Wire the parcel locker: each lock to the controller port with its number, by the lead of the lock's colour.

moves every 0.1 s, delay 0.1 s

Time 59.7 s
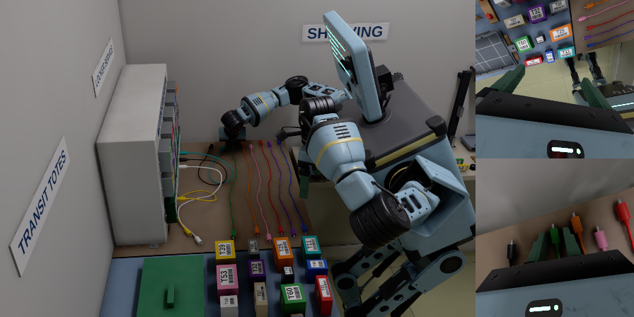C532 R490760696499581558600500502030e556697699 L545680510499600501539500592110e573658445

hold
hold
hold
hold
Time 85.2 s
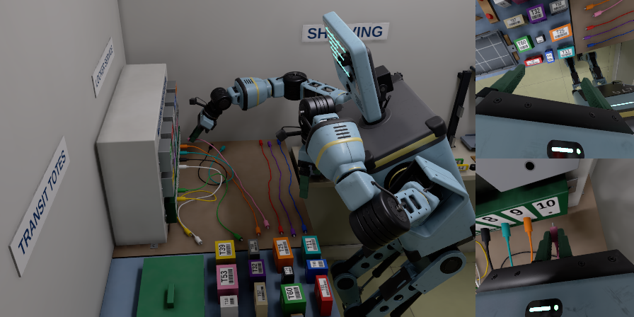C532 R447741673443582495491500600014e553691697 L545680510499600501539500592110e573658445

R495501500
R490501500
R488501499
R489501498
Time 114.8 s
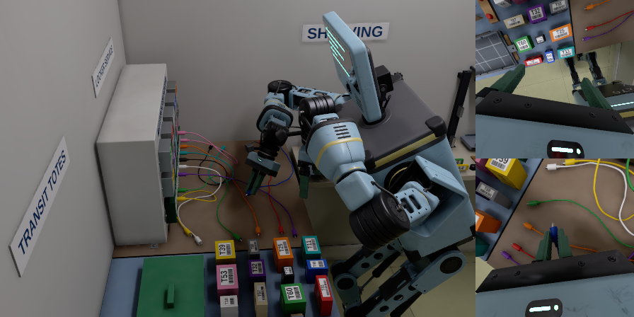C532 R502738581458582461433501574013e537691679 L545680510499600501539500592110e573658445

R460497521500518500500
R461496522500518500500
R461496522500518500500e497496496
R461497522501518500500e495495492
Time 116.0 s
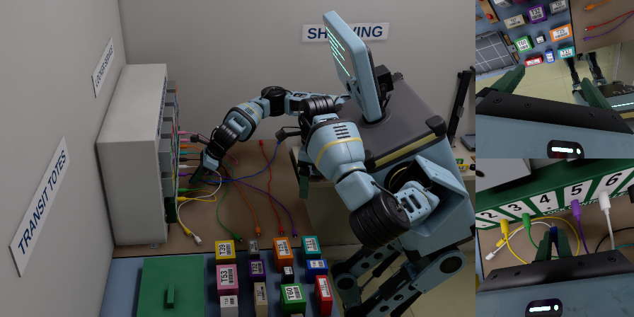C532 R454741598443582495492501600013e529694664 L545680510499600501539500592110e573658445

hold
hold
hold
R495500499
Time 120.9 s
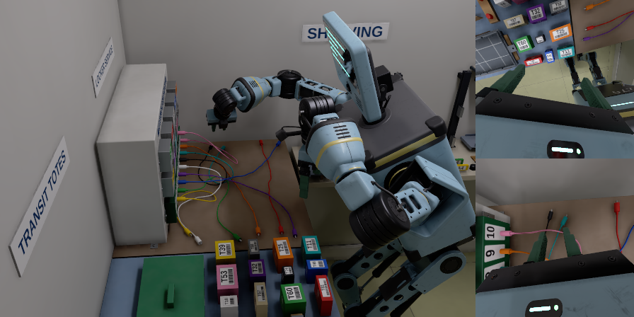C532 R476732675489582556598500520032e545688689 L545680510499600501539500592110e573657445

R503540516500519500500
R503534518500516500500
R504525519500511500500
R504514515500506500500
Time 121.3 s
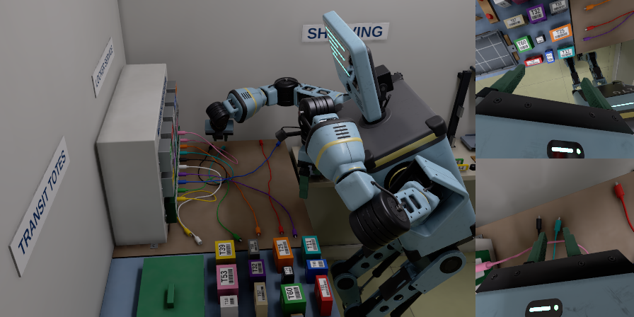C532 R478747683502582557600500496032e544694688 L545680510499600501539500592110e573658445

R502506507
R500501501
hold
hold
hold
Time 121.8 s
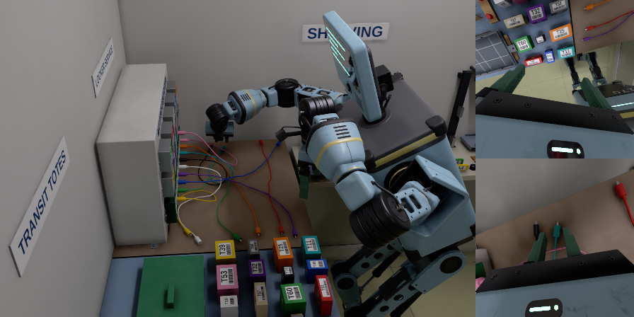C532 R478748685503582557600500494032e544695688 L545680510499600501539500592110e573658445

R499512502500505500500
R499523505500509500500e493507492
R500526506500510500500
R502520507500508500500
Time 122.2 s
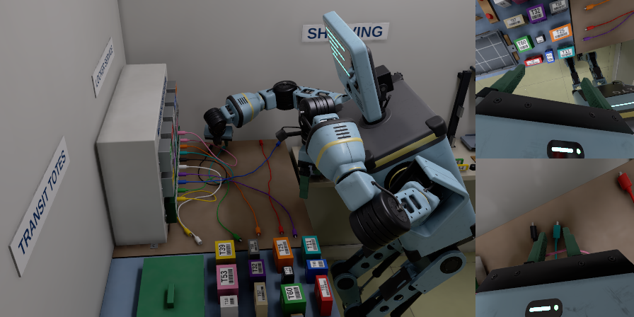C532 R478756687509582557599500484032e542698686 L545680510499600501539500592110e573658445

R502515506500504500500
R501510504
R501506502
hold
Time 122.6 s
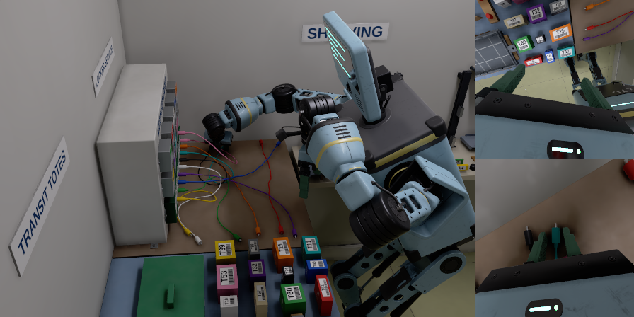C532 R479760688512582556598500480032e542700685 L545680510499600501539500592110e573658445

R500502500500500500468
hold
hold
hold
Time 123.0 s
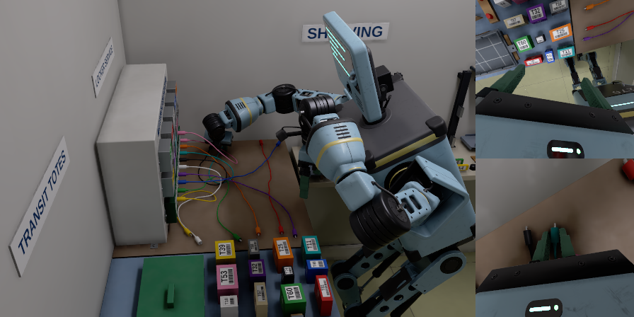C532 R479760688512582556598500480014e542700685 L545680510499600501539500592110e573658445

hold
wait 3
R500486501500496500500
R502470500500491500500
R508461497500487501500
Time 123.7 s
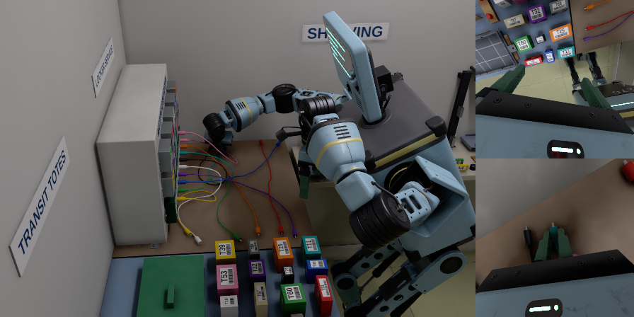C532 R479756688509582557599500484014e544697688 L545680510499600501539500592110e573658445

R513460495500484500500e519480521
R516459494500482500500
R516461492500482500500
R518463489500482499500
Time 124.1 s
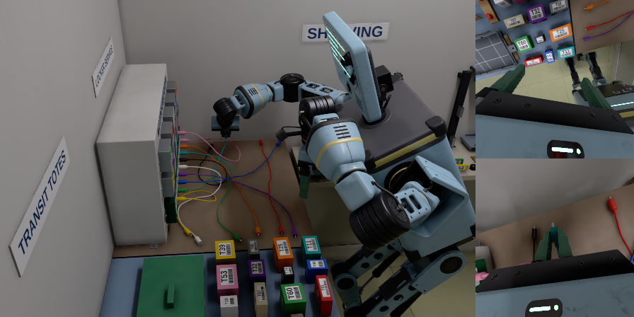C532 R485739686494582557600501509014e554690697 L545680510499600501539500592110e573658445

R519466485500482499500
R521471478500482500500
R522478472500482500500
R522486467500482499500e507492504
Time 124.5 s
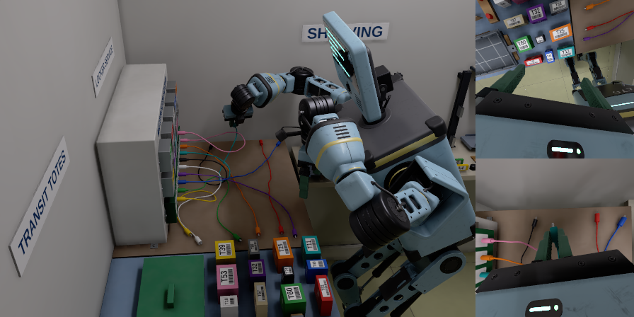C532 R493725678478582553593501537014e561686703 L545680510499600501539500592110e573658445

R520493463500482499500
R516496459500482500500
R512498457500482500500
R505497456500482500500
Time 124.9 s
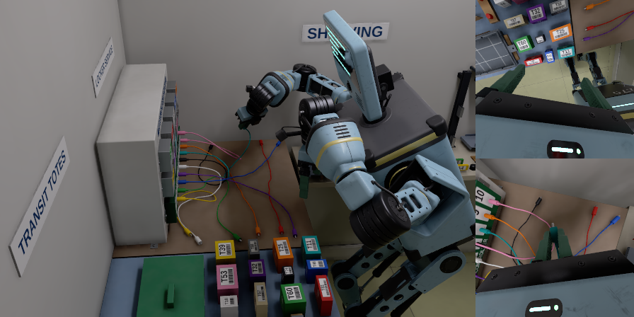C532 R502722661465582546579500561014e559685701 L545680510499600501539500592110e573657445

R498497455500482499500e480494486
R491496455500482499500
R485495456499482500500
R479494459499482500500
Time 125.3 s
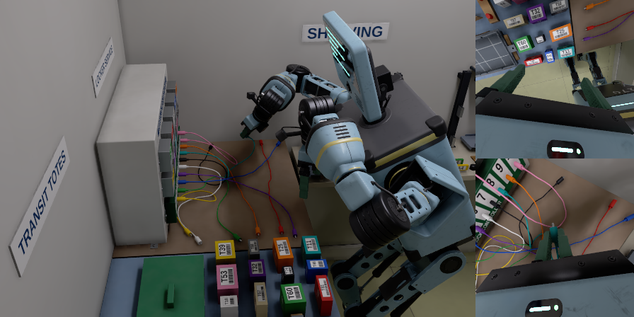C532 R500720642454582535560499580014e550683694 L545680510499600501539500592110e573658445

R475494461500482500500
R471492465500482500500e484493483
R467491470499481501500
R463489479499481501500
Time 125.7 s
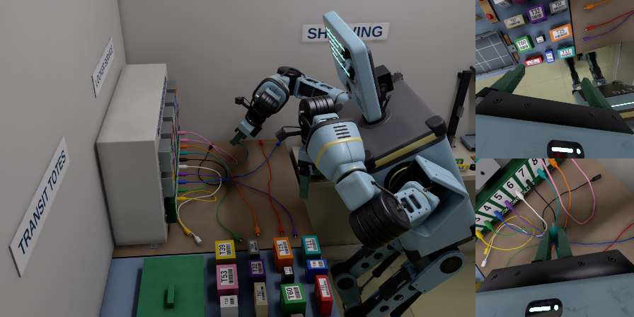C532 R489717625447582521536499593014e542681685 L545680510499600501539500592110e573658445

R459489487500482501500
R456492492500482500500
R456497494500482500500e495502494
R457505495499483501500e495504494
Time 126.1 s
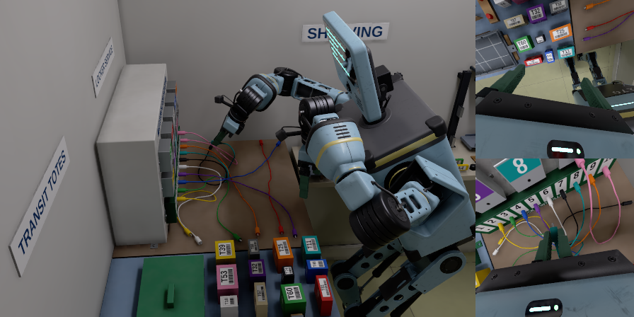C532 R471713619444582505508499600014e539681681 L545680510499600501539500592110e573658445

R460512496499486501500e493506491
R467512498500492501500
R474507499
R486504500
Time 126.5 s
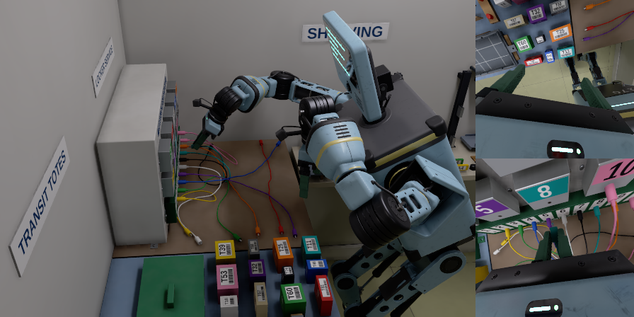C532 R455717617443582495491500600014e536683676 L545680510499600501539500592110e573658445

hold
hold
R500500501
hold
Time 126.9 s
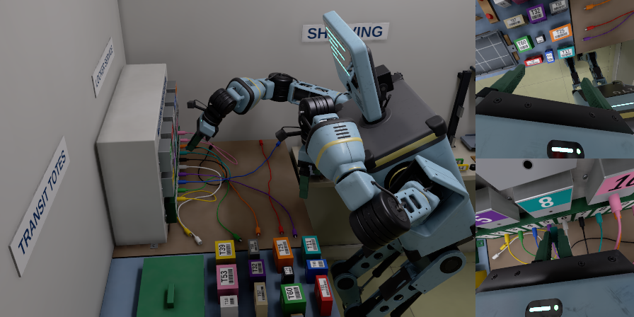C532 R453717617443582495491500600014e535683676 L545680510499600501539500592110e573658445

hold
hold
R494500500
R487500499
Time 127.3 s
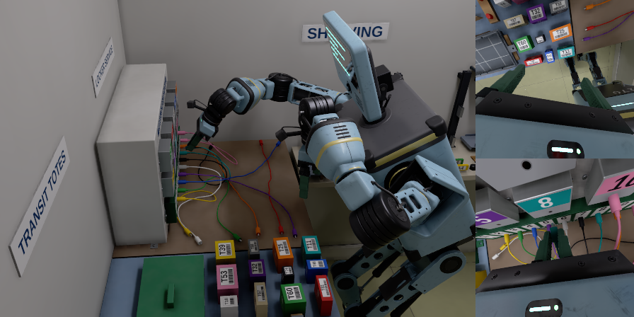C532 R451718617443582495491500600014e535683675 L545680510499600501539500592110e573658445

R486501498
R489500499
R491500500
R492500500
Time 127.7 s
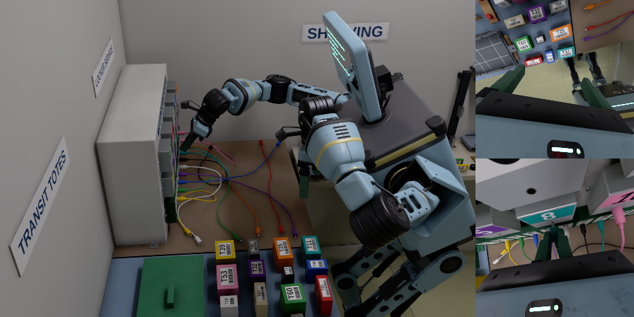C532 R446718616443582495491500600014e533684672 L545680510499600501539500592110e573658445

R491500500500500501500
R490500500500500502500
R489500500499500503500
R489501500499500504500
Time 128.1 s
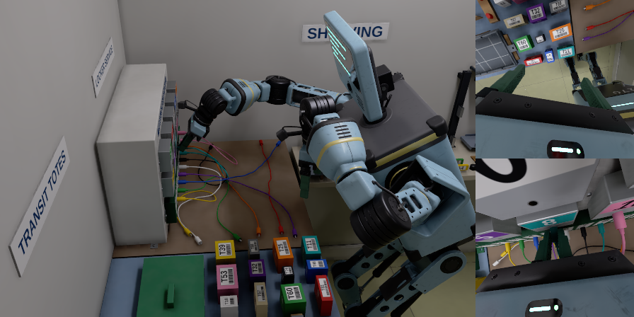C532 R444718616443582495491500600014e532684670 L546680510499600501539500592110e573658445

R490500500
hold
hold
R496500500500500501500
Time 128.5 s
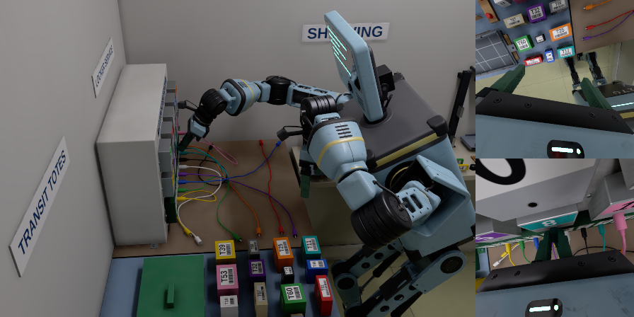C532 R444718616442582495491500600014e532684670 L546680511499600501539500592110e573658445

R500500500500500500500
R501500500500500500500
R501500500
hold
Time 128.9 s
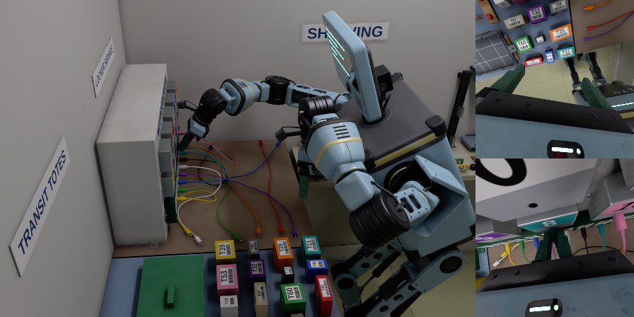C532 R444718616443582495491500600014e532684671 L545680510499600501539500592110e573658445

hold
R501500500500500500518
hold
hold
hold
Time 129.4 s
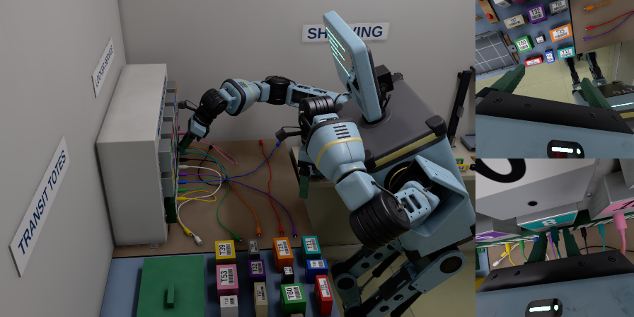C532 R445718616443582495491500600032e532684671 L545680510499600501539500592110e573658445

R501498500
R506487502500502499500
R513476505500506499500e504486505
R518477513500511500500e508485511
